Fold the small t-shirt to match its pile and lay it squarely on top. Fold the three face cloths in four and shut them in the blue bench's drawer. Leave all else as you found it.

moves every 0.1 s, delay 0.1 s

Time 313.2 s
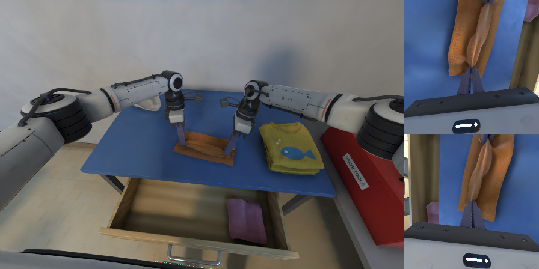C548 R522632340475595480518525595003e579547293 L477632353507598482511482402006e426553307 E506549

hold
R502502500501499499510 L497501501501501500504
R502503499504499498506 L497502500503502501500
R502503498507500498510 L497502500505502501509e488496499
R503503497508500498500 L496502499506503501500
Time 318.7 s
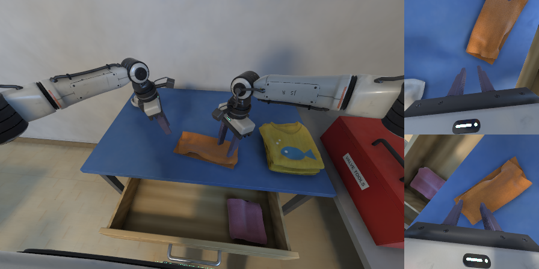C548 R519622338490599495450500587053e580535293 L461619363519598508532502405036e401547300 E506549

R494495503501491498504 L486492519502486494500
R494496504501491499500 L487495519503486495500
R493497505501491499500 L487497519504486496500
R492499505501490499500 L489500519504486496500
R492500505502490499504 L489502519504486496500
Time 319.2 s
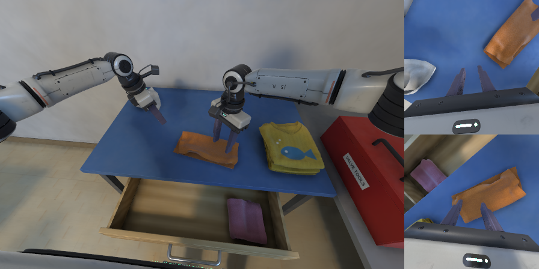C548 R516619340494600494436500577057e575535295 L453615374525595518556501417038e397547297 E506549

R492500506502490499500 L489502518505486496500
R492499506501490499500 L488501518505486496500
R492499506501490499500 L489501518505486496500
R492500506501490499503 L488502519505486497500
R492500506502490499500 L488502518504486496500
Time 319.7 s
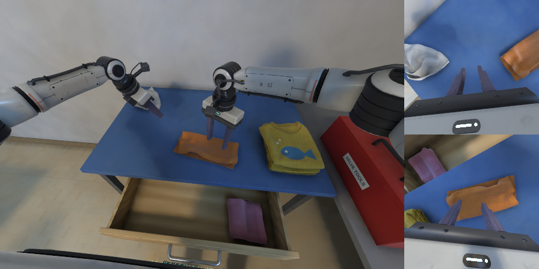C548 R511619343497600496423500563061e568535296 L447616384525591533576502435038e395549296 E506549

R492499505502490499500 L488501519504486496500e499500499
R492499505501491499500 L488501519505486496500e500500501
R492499506501491499504 L489502519505486496500
R492501506501491499500 L489505520505486497500
R492501505501490500500 L490505521505486498500
